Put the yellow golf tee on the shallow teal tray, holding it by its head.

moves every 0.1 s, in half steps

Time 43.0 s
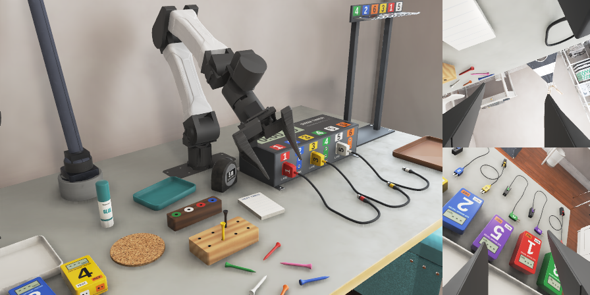C521 R401582376559552438474440424075 L530584454547556432588463530075

hold
L492502493501500504500
L481504485503502510495
L463504468503504518500
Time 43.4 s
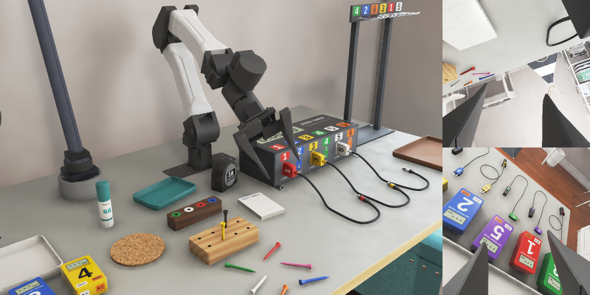C521 R401582376559552438474440424075 L529584453546556431588463529070

L443500448504504525480
L422492429503506530500
L406488413503504533480
L392492409504504538500
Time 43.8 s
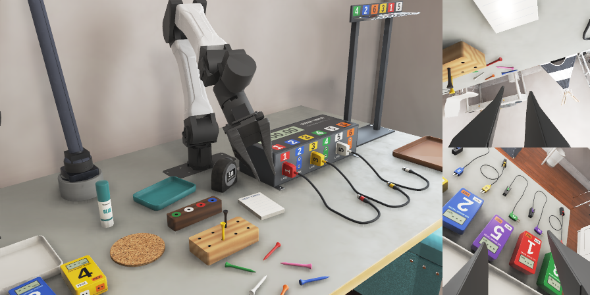C521 R401582376559552438474440424075 L517584442533562429594474521030

L385498409509502541494
L386508414510502543500
L391516417513504543500
L416518423509504538500
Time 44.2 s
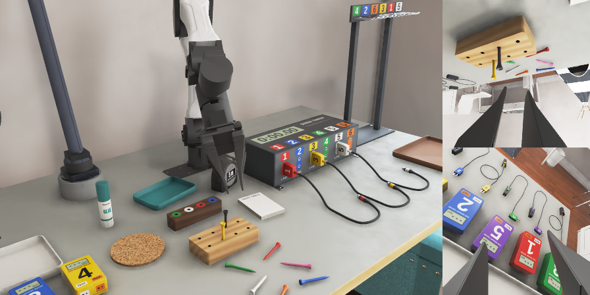C521 R401582376559552438474440424075 L500584427518568429598491515025

L448516429502502532500
L473508442495500524500
hold
hold
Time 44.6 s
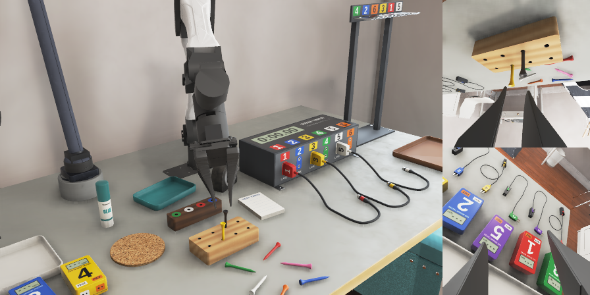C521 R401582376559552438474440424075 L496588422511572432599500515025

hold
L497480470
L498484468
L502490466489500506500
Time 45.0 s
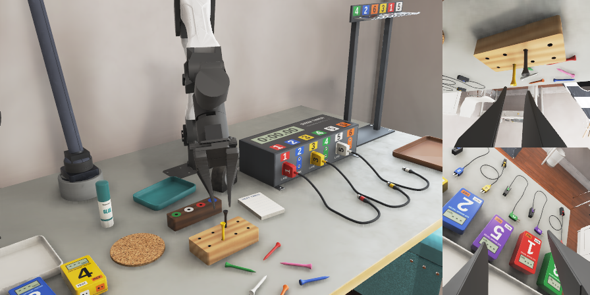C521 R401582376559552438474440424075 L496588422510572431599501515025

L500512470489500511500
L500532474489502516500
L501542472486502518500
L500550470486502518500
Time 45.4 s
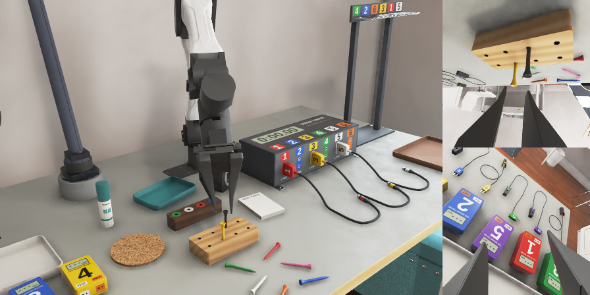C521 R401582376559552438474440424075 L497590419507569428599506515025

L496544472488502514500
L496526468
L497508470488502507500
hold
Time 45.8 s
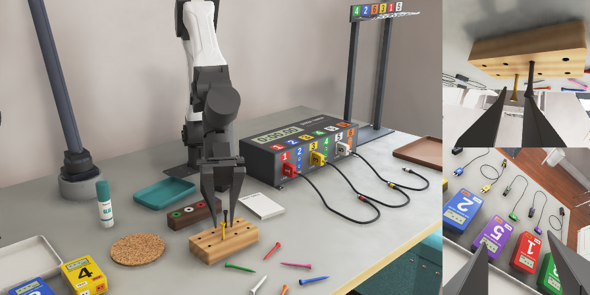C521 R401582376559552438474440424075 L497594416504567426599509514025

hold
hold
L497500492500500503494
L497496492502498503500
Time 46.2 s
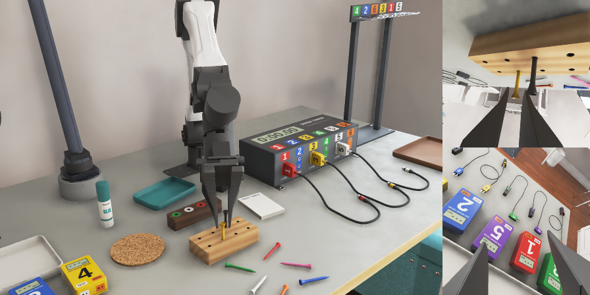C521 R401582376559552438474440424075 L496593415504566425599510513019

L495494494504498502481
hold
hold
hold
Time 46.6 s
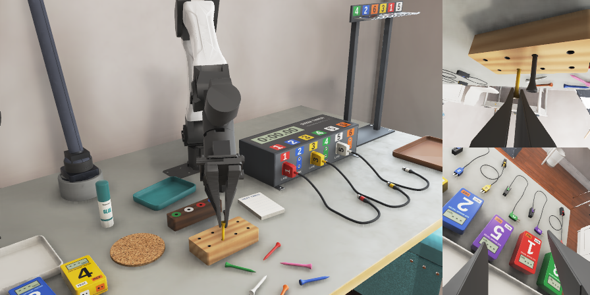C521 R401582376559552438474440424075 L496593415504566425599510513008

L499496496
L502478493501498502500
L502458493500498503500
L502438496498498501500
L498428507498498501500
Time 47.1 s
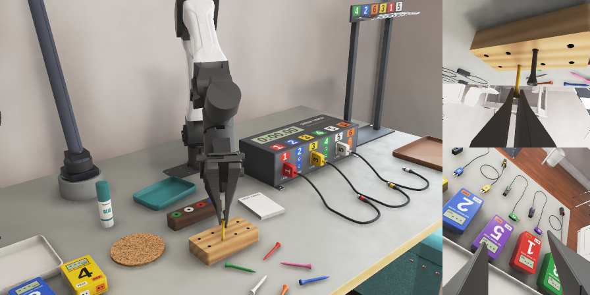C521 R401582376559552438474440424075 L496591414504567426599510513008

L481440545506498501500
L464458588511498501500
L447478624516498501500
L434500644521500501500
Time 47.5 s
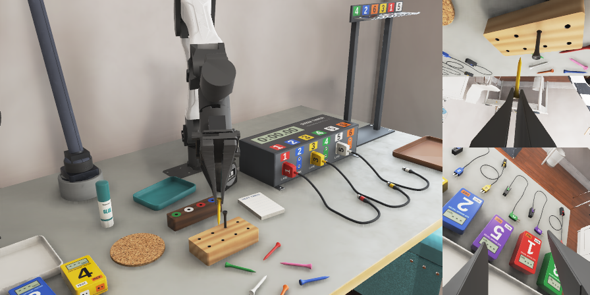C521 R401582376559552438474440424075 L493581420503565424599509512008

L432524658528498501500
L441532656531498501500
L447530657530496500500
L451528659528496501500
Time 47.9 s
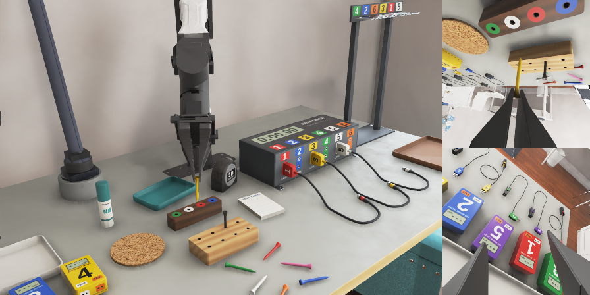C521 R401582376559552438474440424075 L482581439500570429599509509008

L449530660529496498500
L449536660529494498500
L449544660530494497500
L454550657529490495500
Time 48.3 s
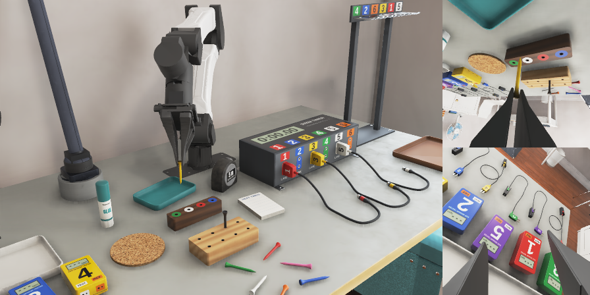C521 R401582376559552438474440424075 L471581458496574433599510505008

L465552645525488493500
L479548627
L494546590514480492500
L505540556508478494500
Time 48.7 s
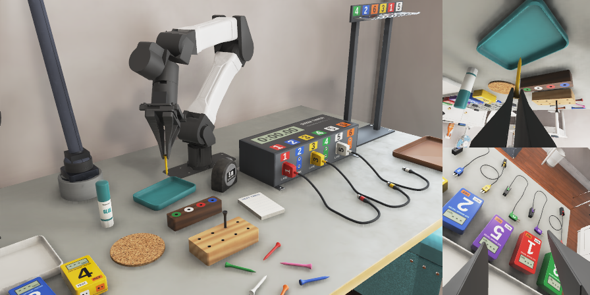C521 R401582376559552438474440424075 L461585476492579440599511500008

L515532526504478495500
hold
hold
hold
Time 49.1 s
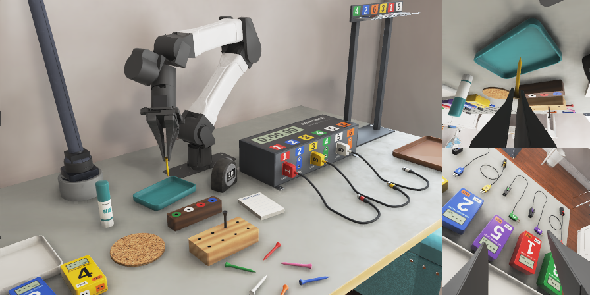C521 R401582376559552438474440424075 L461588479496580440599511508008

L506514498499496498509
L497520492498498501500
L490536487501504502500
L484550479504506505500
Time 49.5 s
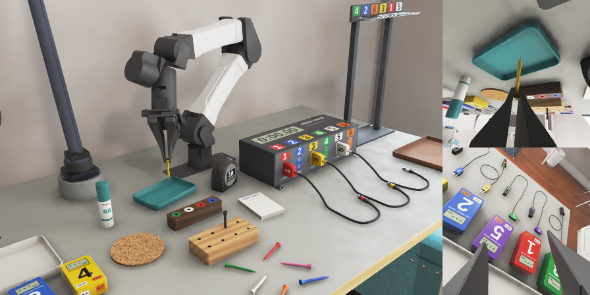C521 R401582376559552438474440424075 L462590479498580440599509509009

L482554466502508506500
L483552452
L483548442
L484542437496510508500
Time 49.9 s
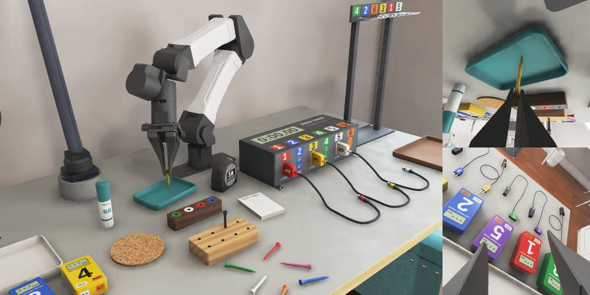C521 R401582376559552438474440424075 L462597473498581442599510510009

L488550449
L490554460
L488550471
L486538478
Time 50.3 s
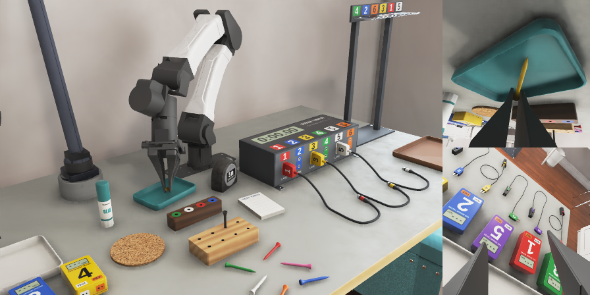C521 R401582376559552438474440424075 L463604468497582443599510509009

hold
hold
hold
hold
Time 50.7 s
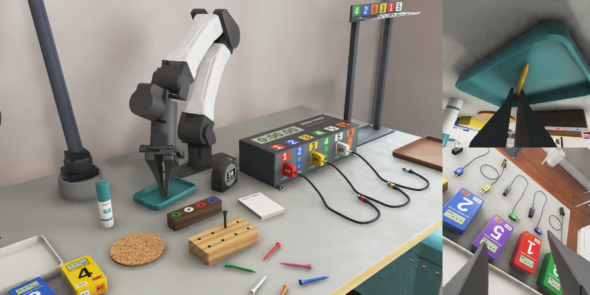C521 R401582376559552438474440424075 L461605468493582444599512505009

L500514490496498501516
L502514493497498500500
hold
hold
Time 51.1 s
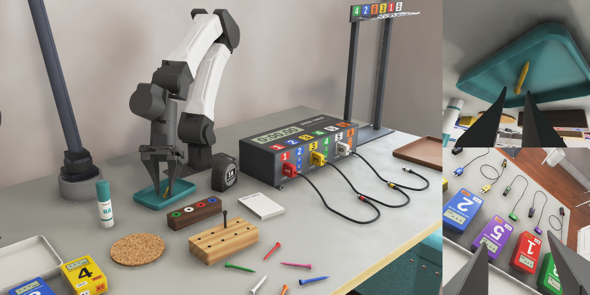C521 R401582376559552438474440424075 L461605468492582444599512504025

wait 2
L504490495
L505464496497498500511
L503436498
L503406500497498500539
L502386499
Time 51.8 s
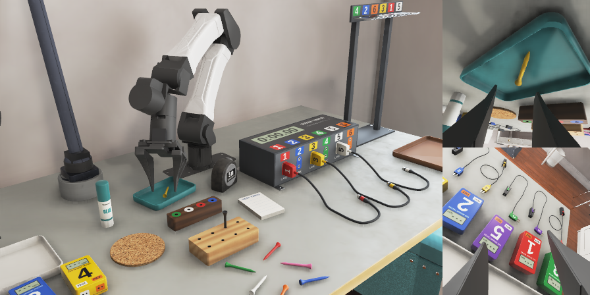C521 R401582376559552438474440424075 L460600467492582443599513504059

L506390508500496497511
L512416519
L515442523511496491500
hold
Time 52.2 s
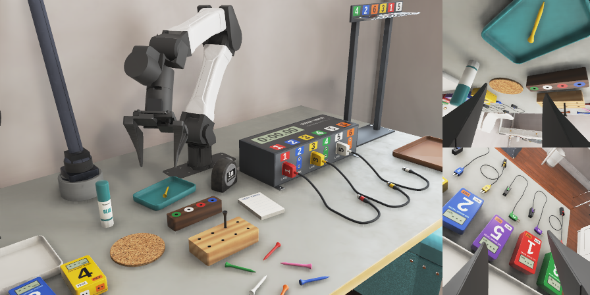C521 R401582376559552438474440424075 L459585465490580440599514503070

L516486521
hold
hold
hold
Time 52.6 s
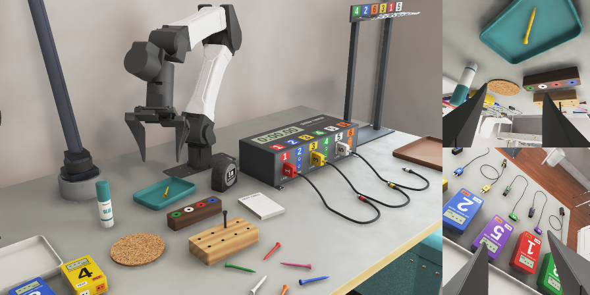C521 R401582376559552438474440424075 L461584467492582443599512504070

hold
hold
hold
hold
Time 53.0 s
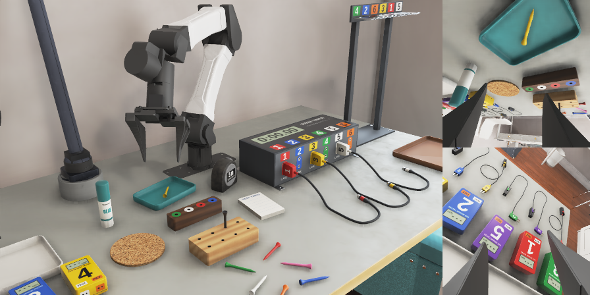C521 R401582376559552438474440424075 L461584468493582444599512504070

hold
hold
hold
hold
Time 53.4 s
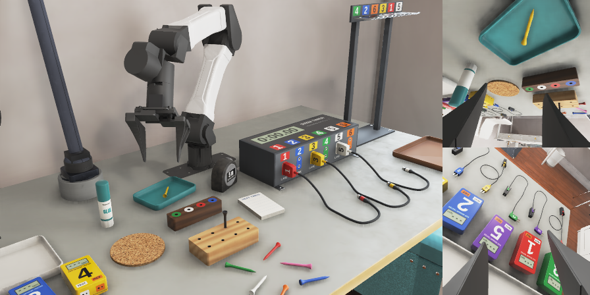C521 R401582376559552438474440424075 L461584468493582444599512504070

done
